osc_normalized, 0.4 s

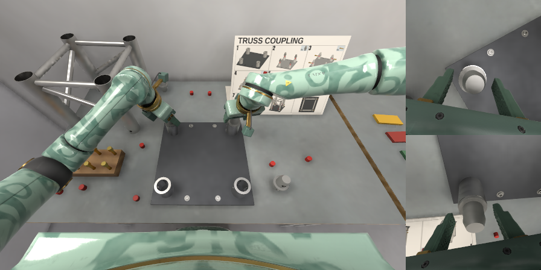R 517 -120 92, 34 7 -94, -18 98 0, 64. L 518 122 92, 27 -25 -93, -66 -75 1, 64. Base. Head 0 57. Camera 150 0 544, 54 0 -84, 0 -100 0

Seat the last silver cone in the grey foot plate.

[-0.003, 0.000, 0.076, 0.000, 0.000, 0.000, -0.16, -0.003, -0.001, 0.070, 0.000, 0.000, 0.000, -0.17, 0.000, 0.000, 0.000, 0.000, 0.000]
